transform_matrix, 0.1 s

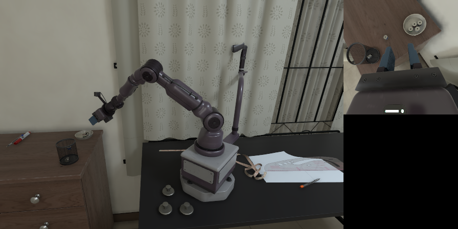R 570 181 218, 74 28 -61, 33 -94 -3, 34. Camera -315 661 607, 58 -73 -36, -78 -62 1
matrix: 0.582 0.334 0.741 0.570 0.180 -0.942 0.284 0.181 0.793 -0.032 -0.609 0.218; gripper: 0.034

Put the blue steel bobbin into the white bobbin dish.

matrix: 0.502 0.464 0.730 0.596 0.245 -0.886 0.394 0.217 0.829 -0.019 -0.558 0.191
